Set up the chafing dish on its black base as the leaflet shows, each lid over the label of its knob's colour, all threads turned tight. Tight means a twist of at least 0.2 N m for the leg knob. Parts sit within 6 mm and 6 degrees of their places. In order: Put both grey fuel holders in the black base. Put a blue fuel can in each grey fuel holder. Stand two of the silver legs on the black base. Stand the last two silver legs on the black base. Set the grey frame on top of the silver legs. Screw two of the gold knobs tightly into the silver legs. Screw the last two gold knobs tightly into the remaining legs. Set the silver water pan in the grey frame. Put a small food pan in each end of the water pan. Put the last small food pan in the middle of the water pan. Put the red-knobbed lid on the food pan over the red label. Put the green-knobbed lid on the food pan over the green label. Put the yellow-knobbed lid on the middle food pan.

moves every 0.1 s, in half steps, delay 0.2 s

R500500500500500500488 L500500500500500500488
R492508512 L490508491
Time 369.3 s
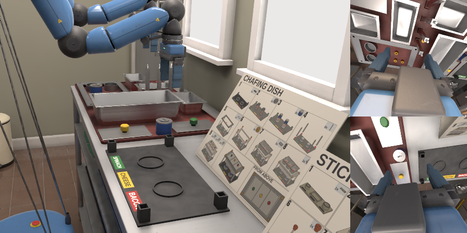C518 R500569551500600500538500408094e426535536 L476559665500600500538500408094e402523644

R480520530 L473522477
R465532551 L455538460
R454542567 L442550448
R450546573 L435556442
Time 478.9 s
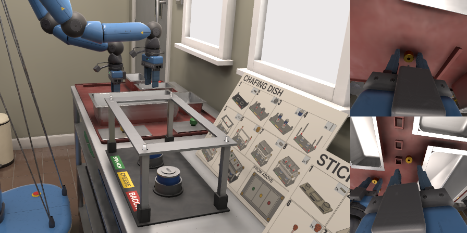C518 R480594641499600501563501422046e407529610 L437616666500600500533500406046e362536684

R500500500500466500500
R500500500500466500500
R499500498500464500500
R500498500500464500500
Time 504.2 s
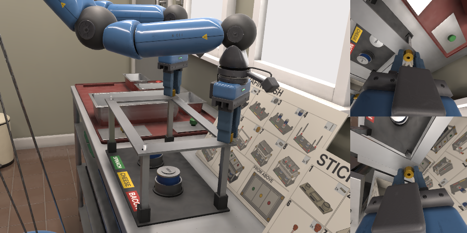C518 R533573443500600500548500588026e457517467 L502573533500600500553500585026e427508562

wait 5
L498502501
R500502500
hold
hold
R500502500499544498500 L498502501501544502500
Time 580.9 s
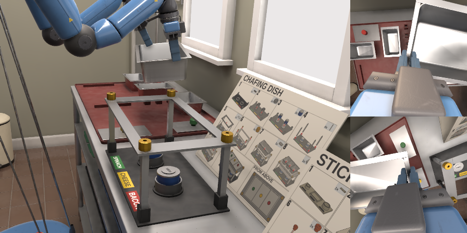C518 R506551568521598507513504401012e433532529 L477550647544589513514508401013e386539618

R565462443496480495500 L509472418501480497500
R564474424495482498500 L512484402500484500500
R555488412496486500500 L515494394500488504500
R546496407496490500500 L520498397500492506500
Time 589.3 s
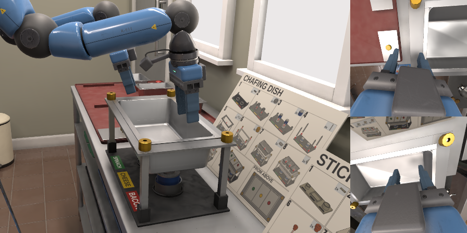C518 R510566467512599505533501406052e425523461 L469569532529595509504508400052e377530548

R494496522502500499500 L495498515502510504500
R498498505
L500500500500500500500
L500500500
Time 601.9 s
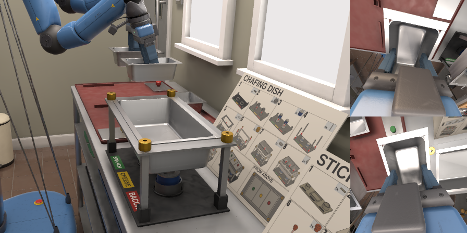C518 R486553546528595510533500406067e404538557 L466554598500600499534499406066e398509633

B495467500
B497475500
B498486500
hold
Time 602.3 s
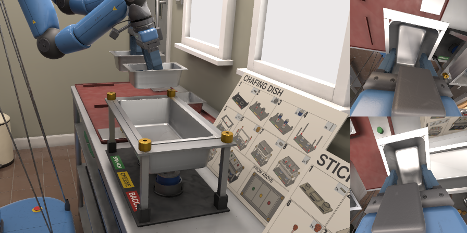C518 R489554529528595511533501406067e407538545 L470554581500600500534500406066e401509621

hold
B501501500
B500498500
B499496500
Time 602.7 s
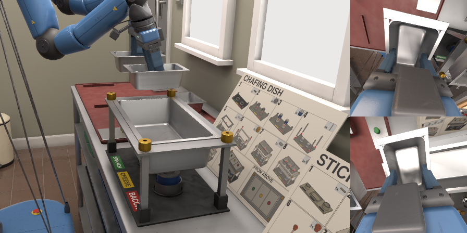C518 R490554527528595510533501406067e407538541 L470554579500600500534500406066e401509617

B499495500
B500495500
L498498501 B500496500
B499496500
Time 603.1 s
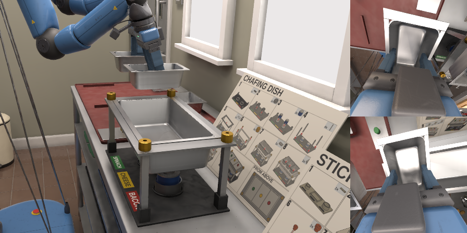C518 R490554526528595510533500406067e408538541 L471554578500600500534500406066e402509616

B499495500
B499494500
B499494500
B499493500
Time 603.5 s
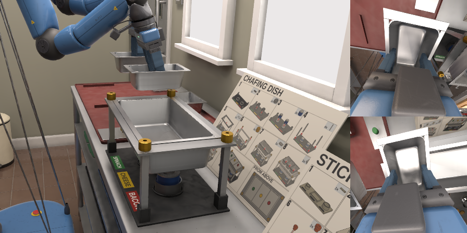C518 R490554524528595510533500406067e408538538 L471554576500600499534499406066e402509614

B499493500
B499492500
B499492500
B499491500
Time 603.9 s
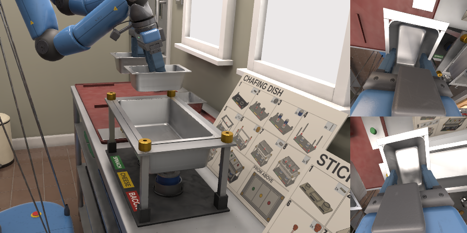C518 R491554520528595510533501406067e409538535 L472554572500600500534500406066e403509611

B499491500
B499491500
B499491500
B498490500
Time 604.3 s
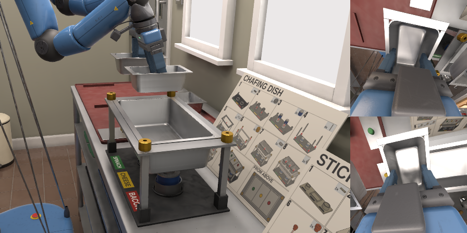C518 R492554517528595510533500406067e410538531 L473554569500600500534500406066e404509607

B498490500
B499490500
B499490500
B498489500
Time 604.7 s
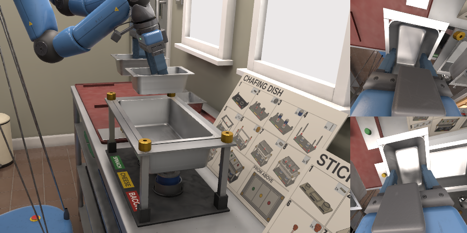C518 R493554513528595510533500406067e410538527 L473554565500600500534500406066e404509603

B498489500
B499489500
B499489500
B498490500
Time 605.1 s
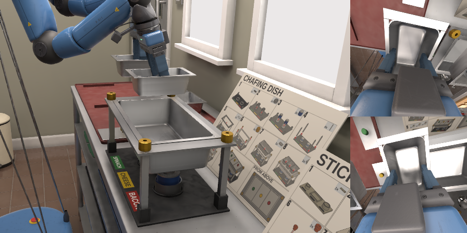C518 R494554508528595510533500406067e411538523 L474554560500600500534500406066e405509599

B498490500
B499489500
B499489500
B499490500
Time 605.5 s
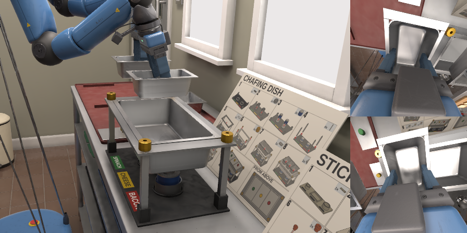C518 R495554503528595510533500406067e413538517 L475554555500600500534500406066e407509593

B498490500
B498490500
B499490500
B499491500
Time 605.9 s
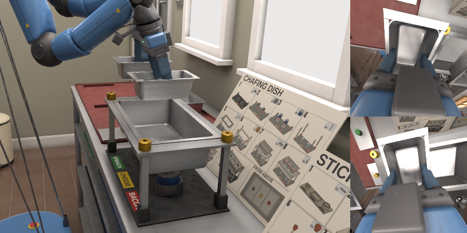C518 R496554498528595510533500406067e414538513 L477554550500600500534500406066e408509588

B499491500
B499491500
B499492500
B499493500
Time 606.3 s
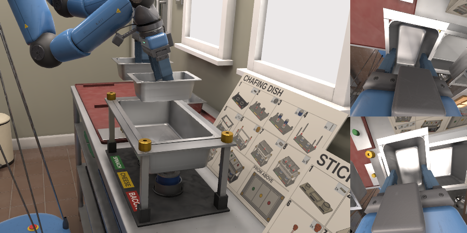C518 R497554495528595510533500406067e414538510 L477554547500600500534500406066e408509586

B499493500
B499493500
B499493500
B499494500
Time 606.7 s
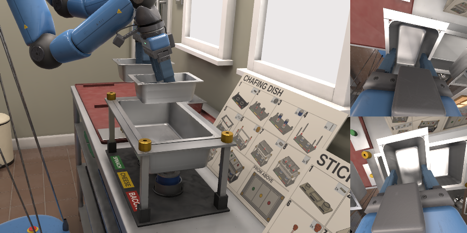C518 R498554491528595510533500406067e415538506 L478554543500600500534500406066e409509582

B499494500
B499495500
B499496500
B500497500
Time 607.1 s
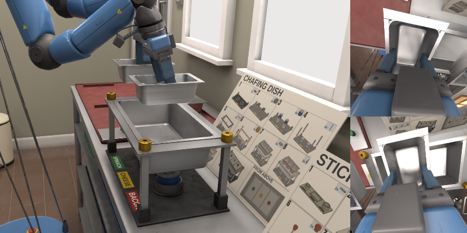C518 R498554489528595510533500406067e416538503 L479554541500600500534500406066e410509579

B500497500
B500497500
hold
B500499500
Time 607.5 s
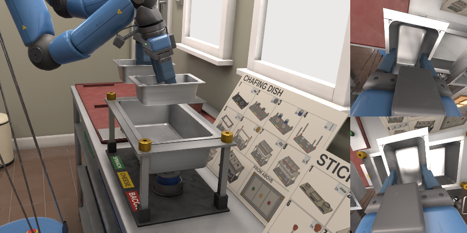C518 R498554487528595510533500406067e416538502 L479554539500600500534500406066e410509578

hold
B499497500
B498490500
B497479501
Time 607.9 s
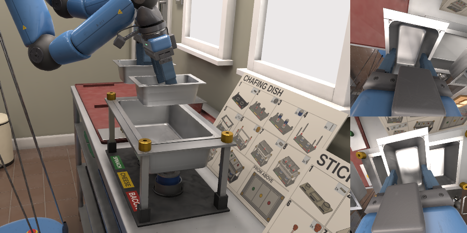C518 R499554486528595510533500406067e416538501 L479554538500600500534500406066e410509577

B496469501
B495463500
B494460499
B495461500
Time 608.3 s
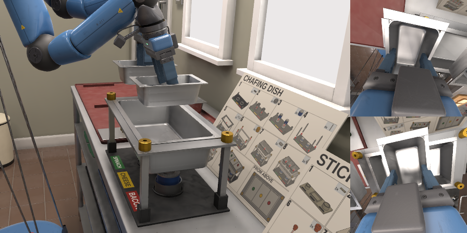C518 R500553480528595510534500406067e418538494 L480554532500600499534499406066e412509570

B495465500
B496473500
B498483500
B499493500
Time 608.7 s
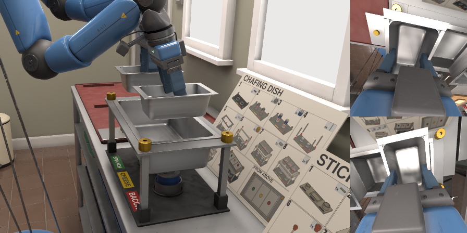C518 R504554460528595511533501406067e422538476 L485554512500600500534500406066e416509552

hold
hold
hold
hold
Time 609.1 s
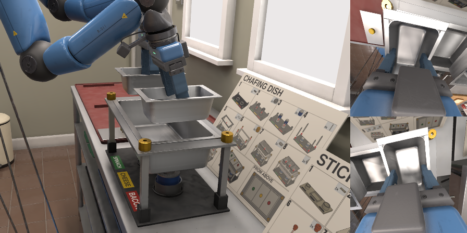C518 R505554456528595511533501406067e423538472 L486554508500600500534500406066e417509548

hold
B500500500
hold
hold
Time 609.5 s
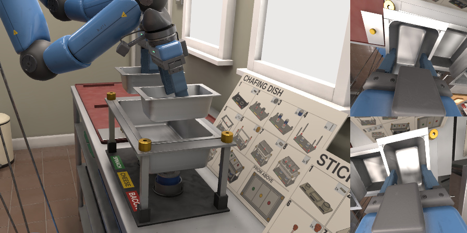C518 R505554457528595510533500406067e422538472 L485554509500600500534500406066e416509548

hold
hold
hold
R499500498
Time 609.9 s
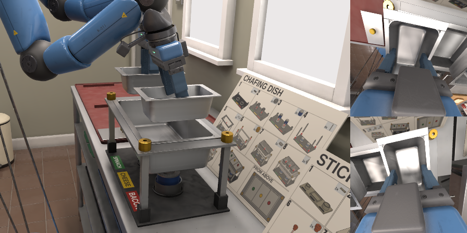C518 R505554458528595510533500406067e422538472 L485554509500600500534500406066e416509548

hold
hold
hold
R497514493 L500518494500502500500
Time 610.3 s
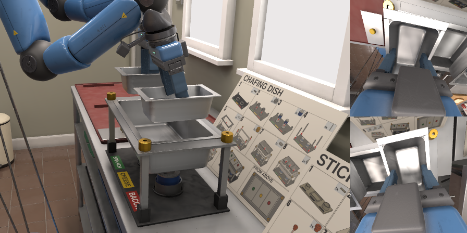C518 R505554457528595510533500406067e422538472 L485554509500600500534500406066e416509548

R494530485500502500500 L500536485
R495538487 L498540486
R497538493 L499536492
R499538498 L499538498
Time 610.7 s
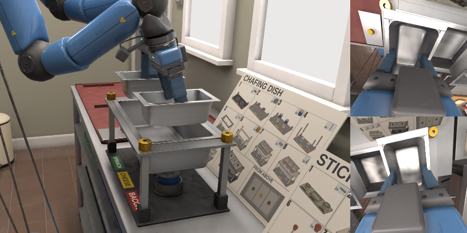C518 R504559455528595510533501406067e420539472 L486559507500600500533500406066e416508547

R500534500 L498538501
R498534501 L498536501
R498530501 L498532501
R498520501 L500522500
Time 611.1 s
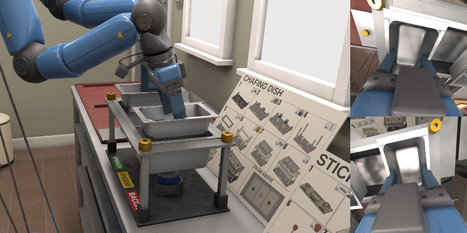C518 R504567455528595510533501405067e417540473 L486568507500600500533500406066e416509547

R498510501 L500510500
R498504501 L500502500
hold
L498498501
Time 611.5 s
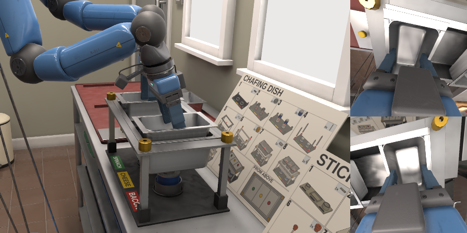C518 R504571455528595510533500405067e416541473 L486573507500600500533500406066e416508547

hold
R500500500 L498500501
R501508497498500501500 L500508500500502500500
R500516496 L499518498
R501520497 L501520497
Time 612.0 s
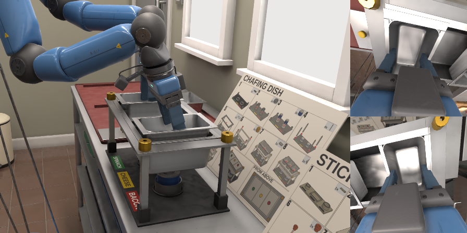C518 R504572455528595510533500405067e416541474 L486573507500600500533500406066e416508547

R499518498 L500518500
R498510501 L500508500
hold
hold
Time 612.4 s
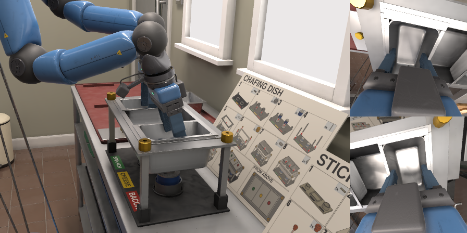C518 R505576454528596510533500405067e415541474 L486578506500600500532500405066e417507546

hold
R500500500500500500490 L498500501501500502490
R500500500500500500490 L498498501501500502490
R500500500497500499490 L500498500500500500490
R500500500497500499490 L500500500500500500490
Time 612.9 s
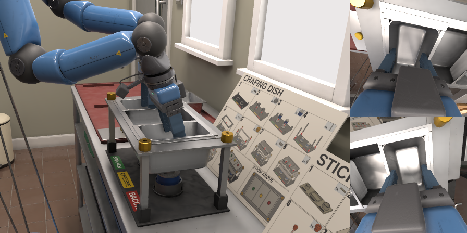C518 R505577454528596510533500405067e415541474 L486578506499600500532500405066e418506546

R500498500500500500495 L498500501500500500496
hold
R500494500 L500496500
R499474503 L502476504500502500500
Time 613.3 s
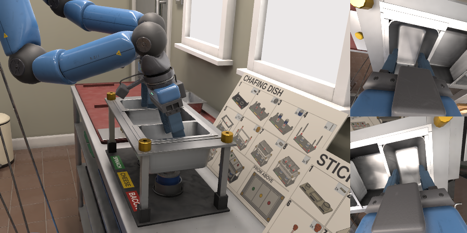C518 R505577454528596509533499405050e415541474 L486578506499600500532500405051e418506546

R504450509502504499500 L503454514497506499500
R516436534505516496500 L507454549497516497500
R527430560508528492500 L513462583498528494500
R532428573510534492500 L519468603498534494500
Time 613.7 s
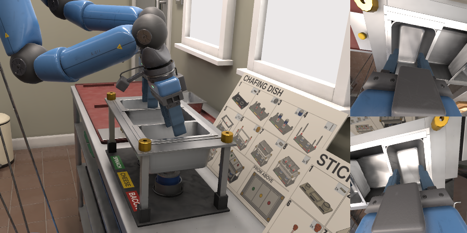C518 R505569456529595509530500405052e417540474 L486571509500600499529499404052e416511550

R535428574510536492500 L520468606498534494500
R534428572510534492500 L518470605497534493497
R535428570511534491500 L519468603497534493500
R535428568511536491500 L519468603498536494500
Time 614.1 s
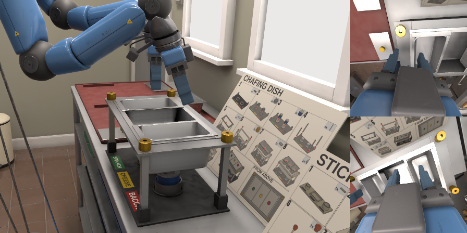C518 R512555469536593507508505400052e421539477 L490565528504600496507496400052e414517559

R533428569511534491500 L518468601498536494500
R531428569511534491500 L519468603497534493500
R533428571510536492500 L519468603497534493500
R533428571510536492500 L517468603499534492500
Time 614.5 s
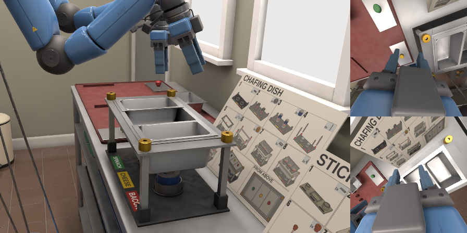C518 R519539485544590504482513402052e430536482 L494558550508599492480494402049e414521571

R533428571510534492500 L518466601499534492500
R533428569510534492500 L518466601498536494500
R532428567511534489500 L518468601497536493500
R532430567511534489500 L516468602497534493500
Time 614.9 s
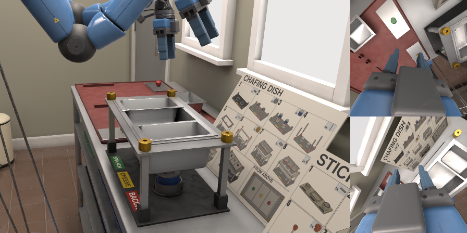C518 R528521503550586497455523414052e444526494 L498549576511598487452494413049e417518585

R529432566510532492500 L514468598498532494500
R522444554508526494500 L512474577498526494500
R516460539505518496500 L510482554498520496500
R509478518503510497500 L504490526
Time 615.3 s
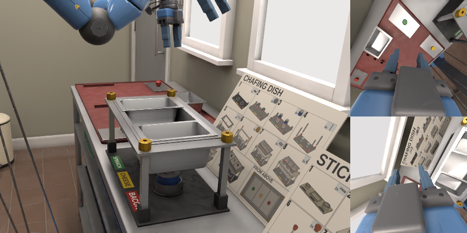C518 R534506517554583490437532430052e453516505 L502543598512598481431494428049e422513596

L500494506501502497500
hold
hold
hold
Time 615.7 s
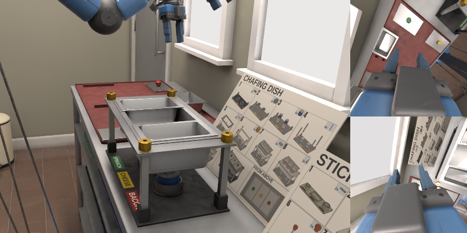C518 R536503521555583488433535435052e454513508 L503541603512597480426495433049e422511599

hold
L500502500
hold
hold
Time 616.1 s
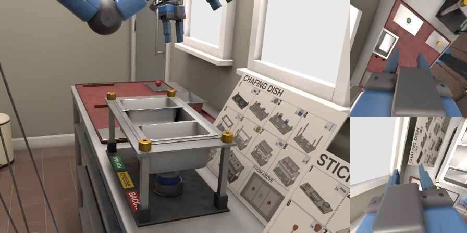C518 R536503520555583488433535435052e454514508 L503541603512597480426495432049e422511599

hold
L499498498 B500502500
B501509500
B502519500
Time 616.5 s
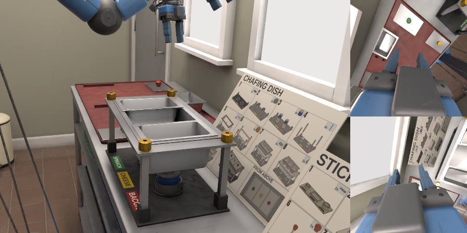C518 R536503521555583488433535434052e454514508 L503541603512597480427495432049e422511598

B503530499
B504539499
B505547499
B506554500
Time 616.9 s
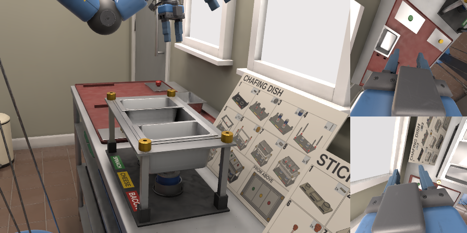C518 R534503528555583488433535435052e451514519 L501541611512597481426496432049e419511610

B506559499
B507562499
B507564499
B507565499
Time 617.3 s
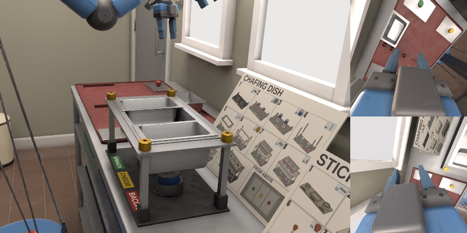C518 R528503553555583488433535435052e445514544 L495541636512597480426495433049e413511635

B506564499
B506562499
B506558499
B506553499
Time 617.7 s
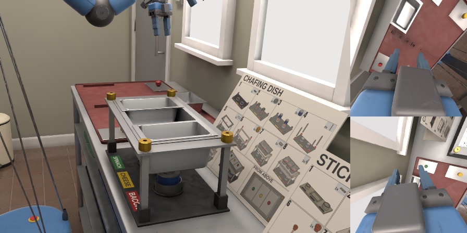C518 R522503577555583487433535435052e440514565 L489541660512597480426495433049e408511656

B505546499
B504538499
B503529500
B502520500
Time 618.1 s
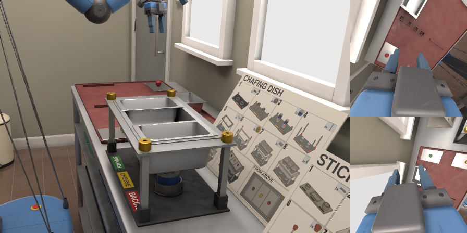C518 R516502601555583487432535435052e434514588 L483541683512597480426495433049e403511679

B501510500
hold
hold
hold
